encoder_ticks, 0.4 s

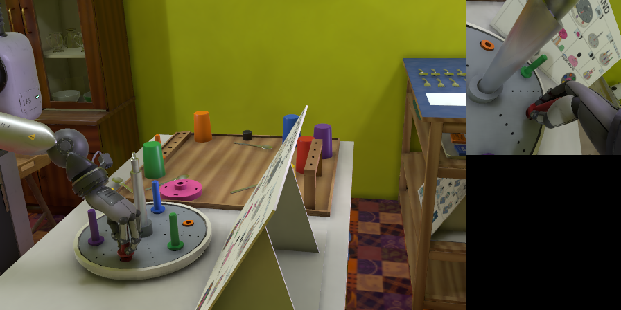R joints 114 72 47 91 -112 -41 49, 546 -389 851, 0 -1 -100, 96 -28 0, 10, tips 13 26 104, 17 49 106, 3 49 105, -8 34 55. Torso joints 724. Base. Camera 944 -1129 1336, -23 90 -37, 97 23 -4
3350,2865,2581,3089,773,1578,2604,10,13,26,104,17,49,106,3,49,105,-8,34,55,724,0,0,2048

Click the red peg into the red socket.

3310,2845,2566,3064,762,1625,2629,0,11,31,103,18,47,105,3,46,105,-8,34,55,724,0,0,2048
